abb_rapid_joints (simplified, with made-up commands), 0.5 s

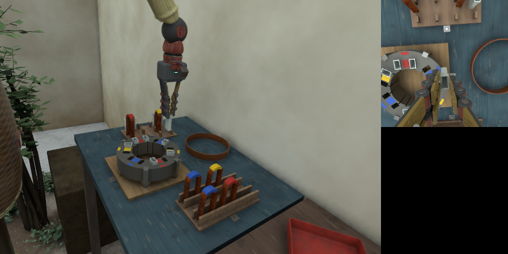R joints 0 33 34 77 1 34 -90, 657 2 191, 1 1 -100, 100 -2 1, 15. Torso joints 424. Base. Camera 245 -685 509, 55 72 -42, 82 -56 10
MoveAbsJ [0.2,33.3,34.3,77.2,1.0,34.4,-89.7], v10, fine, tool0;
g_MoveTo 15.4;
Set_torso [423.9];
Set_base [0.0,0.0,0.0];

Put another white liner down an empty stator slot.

MoveAbsJ [10.7,27.2,38.6,85.3,0.7,28.0,-101.1], v300, fine, tool0;
g_MoveTo 9.8;
